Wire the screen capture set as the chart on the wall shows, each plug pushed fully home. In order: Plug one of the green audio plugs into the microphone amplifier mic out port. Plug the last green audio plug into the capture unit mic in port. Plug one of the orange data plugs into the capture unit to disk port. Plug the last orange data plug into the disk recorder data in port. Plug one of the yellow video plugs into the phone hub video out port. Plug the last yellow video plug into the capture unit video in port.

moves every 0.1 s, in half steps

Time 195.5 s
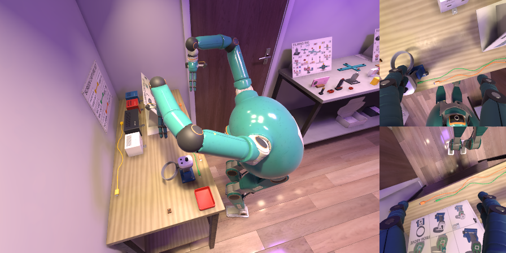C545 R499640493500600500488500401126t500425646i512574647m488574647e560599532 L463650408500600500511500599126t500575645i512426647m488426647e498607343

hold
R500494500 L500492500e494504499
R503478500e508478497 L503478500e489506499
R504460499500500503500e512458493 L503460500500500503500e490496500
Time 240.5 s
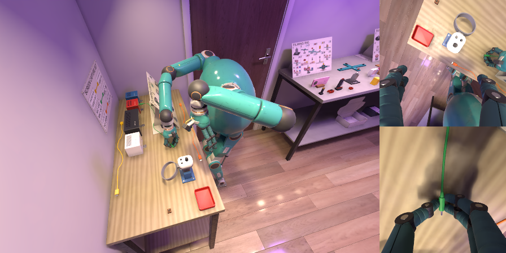C545 R459707422499600499572501570007t500486645i512511646m488510647e461623493 L506637372499600500433500575126t500575645i512426647m488426647e575604359

Rt500514494i500492497m500491496
Ri500492497
R502502503t500512495
R502494503
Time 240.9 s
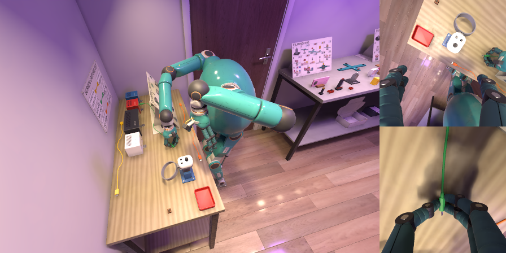C545 R460707423500600500572500570006t500487645i512511646m488509646e461623493 L506637372500600500433500575126t500575645i512426647m488426647e575604359

R501482502
R498470501
R498462501
R500458500
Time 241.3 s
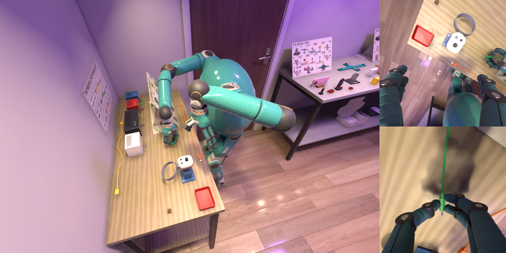C545 R460701423500600500572500570006t500488645i512511646m488509646e461620494 L506637372499600500433499575126t500575645i512426647m488426647e575604359

R500464500
R500474500e501478502
R500486500
hold
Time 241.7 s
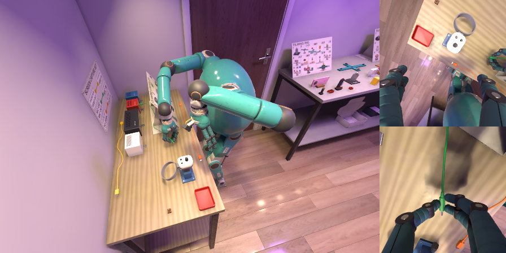C545 R460695423500600500572500570006t500488645i512511646m488509646e461616494 L506637372500600500433500575126t500575645i512426647m488426647e575604359

hold
hold
R480490501500510500500
R454476501500524500500
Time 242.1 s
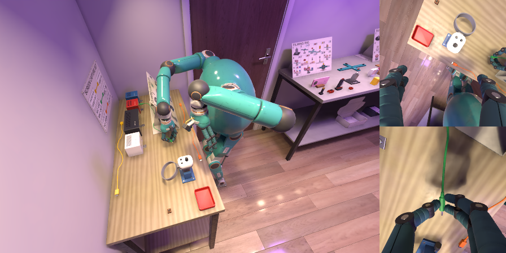C545 R458694423500600500574500568006t500488645i512511646m488509646e461615494 L506637372499600500433499575126t500575645i512426647m488426647e575604359

R428466503500540500500
R414464507500550500500
R408472517500554500500e497498505
R412482527500558500500e492500509
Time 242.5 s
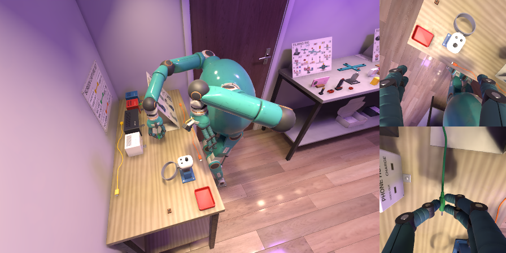C545 R439687425500600500594500534006t500488645i512511646m488509646e460615496 L506637372499600500433499575126t500575645i512426647m488426647e575604359

R417494538501560502500e487502518
R425504550503560500500e478506527
R431506560501556502500e471498544
R441510573500550500500e465492559
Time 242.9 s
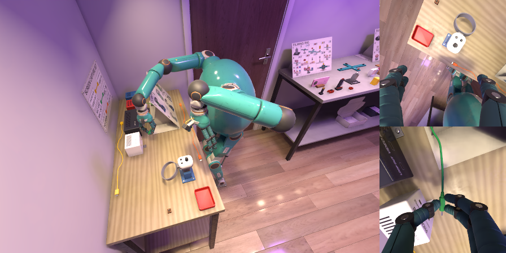C545 R423687437500600500600500492006t500488645i512511646m488509646e455616502 L506637371499600500433500575126t500575645i512426647m488426647e575604359

R452512587500542500500e462484574
R461512595500536500500e463478586
R469512599500534500500e467478587
R470512601502534499500e475480587
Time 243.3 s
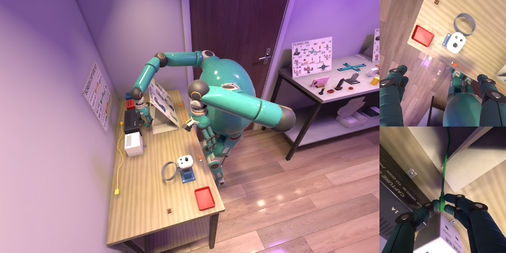C545 R415690458499600500593500464006t500488645i512511646m488509646e448611520 L506637372499600500433499575126t500575645i512426647m488426647e575604359

R470510601502536499500e482482583
R471512602500540500500e486486582
R472512599500546500500t500511496i500491496e491488579
R474518595502550499500e495492568
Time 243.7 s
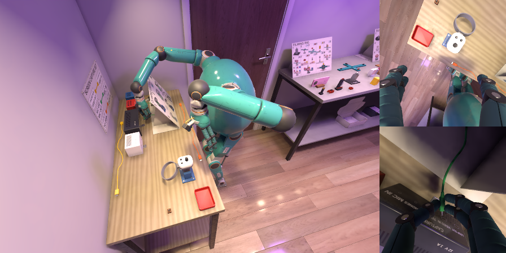C545 R409693479500600500578500437006t500488645i512511646m488509646e444608538 L506637372499600500433499575126t500575645i512426647m488426647e575604359

R475520581502554496500e498498552
R477516567503558498500e500498538
R483518552503554498500e498502527
R487518541503548498500e499504521
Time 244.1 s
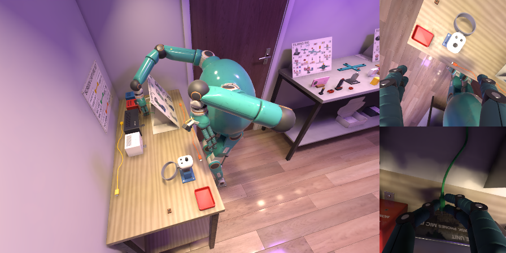C545 R405696492501600501550500414006t500488645i512511646m488509646e444608547 L506637372500600500433500575126t500575645i512426647m488426647e575604359

R490510529502536499500e501502514
R492506519500524500500e502500509
R497506510500512500500
R500504503
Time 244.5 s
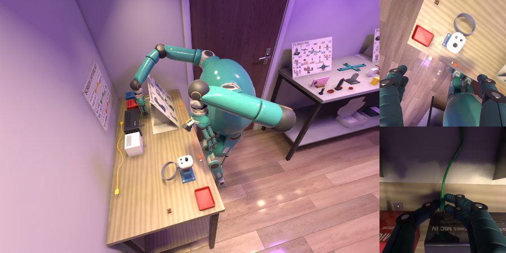C545 R404698496502600501532500405006t500488645i512511646m488509646e444608549 L506637372499600500433499575126t500575645i512426647m488426647e575604359

R500500500500500500500
hold
hold
R496498498
R490498497
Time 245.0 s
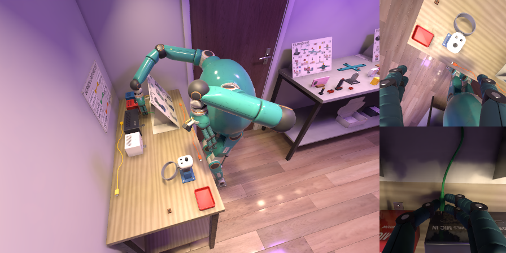C545 R403698496502600501532500405006t500488645i512511646m488509646e444608549 L506637372499600500433500575126t500575645i512426647m488426647e575604359

R489498496
R489498496
R489498496
R490500497
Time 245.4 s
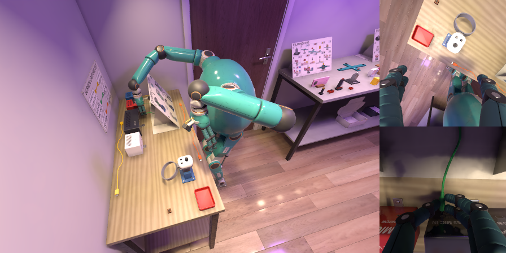C545 R401697496502600501532500405006t500488645i512511646m488509646e444609548 L506637372499600500433500575126t500575645i512426647m488426647e575604359

R492502499
R492500499
R492500496
R490500497
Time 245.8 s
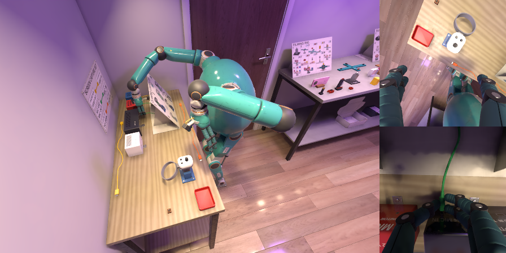C545 R399698495502600501532500405006t500488645i512511646m488509646e443611546 L506637372499600500433500575126t500575645i512426647m488426647e575604359

R488500497
R488500497500500500500
hold
hold
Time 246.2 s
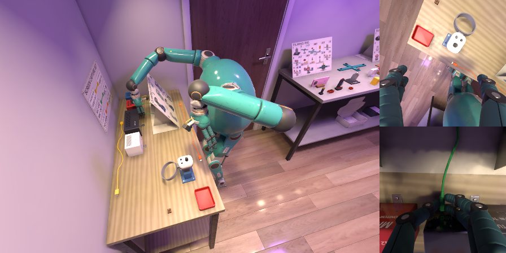C545 R398698495503600501532500405006t500488645i512511646m488509646e443612545 L506637372499600500433500575126t500575645i512426647m488426647e575604359

hold
R496500498t500507497i500495498m500494498
R499500498t500501500i500499500m500499500
R502504503498498504500t500499500i500501500m500501500
R506506508498494507500t500498500i500502500m500503500
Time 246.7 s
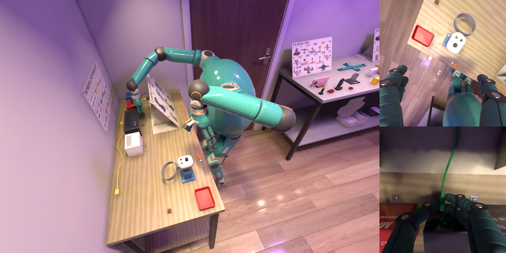C545 R398698495502600500532500405008t500486646i512512646m488510647e443611546 L506637372499600500433500575126t500575645i512426647m488426647e575604359

R505506506t500497500i500503500m500503500
R504504505
Rt500499500
R500500500t500505500i500496500
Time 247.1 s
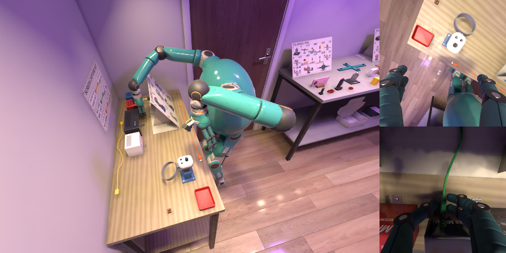C545 R399699496500600500535500406013t500484646i512515646m488514647e443611548 L506637372499600500433500575126t500575645i512426647m488426647e575604359

hold
Rt500505500i500495500m500499500
Rt500501500i500499500
Rt500507497i500495498m500494498
Rt500513494i500490496m500490496
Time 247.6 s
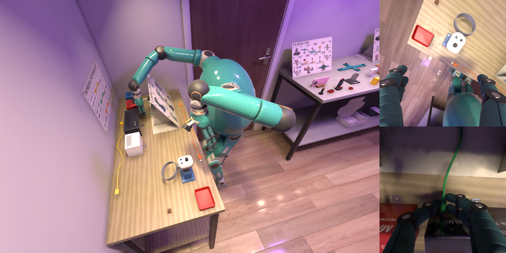C545 R399699496500600500534500406008t500488646i512512647m488513647e444611548 L506637372499600500433500575126t500575645i512426647m488426647e575604359

Rt500516492i500487494m500488495
R493498498t500512494i500489495m500490496
R488498497498500501500t500511495i500491496m500491497
R483498495i500490496
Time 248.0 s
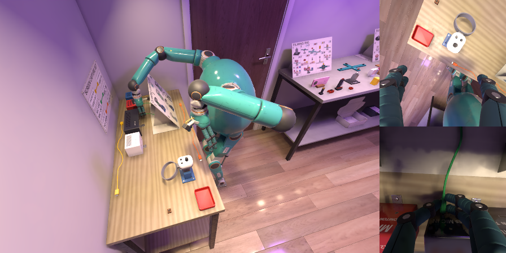C545 R399699496500600500534500406006t500489645i512512646m488512646e443611548 L506637372499600500433500575126t500575645i512426647m488426647e575604359

R478498495498500504500t500513494i500489495m500490496
R475498494499500506500t500514494i500487495m500488496
R472496494t500515493m500488495
R472496494
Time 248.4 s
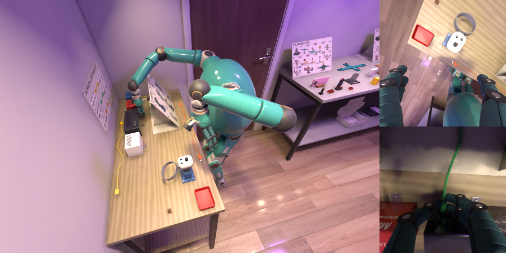C545 R397699495499600500535500406006t500490645i512512647m488512647e443612546 L506637372499600500433499575126t500575645i512426647m488426647e575604359

hold
R485498497
R492498499e501490502
R500498500498500501500e502488503
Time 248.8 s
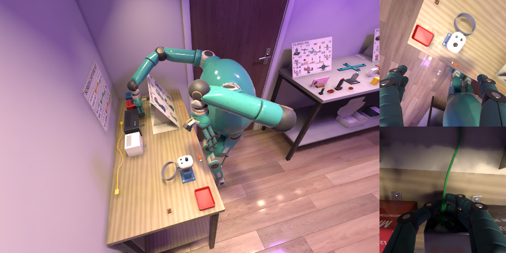C545 R397699495499600500535500406005t500490645i512512646m488512646e443611547 L506637372499600500433499575126t500575645i512426647m488426647e575604359

R504498502499500498500
R506498501
R506500501t500510496i500491497m500491497
Rt500511495m500491496
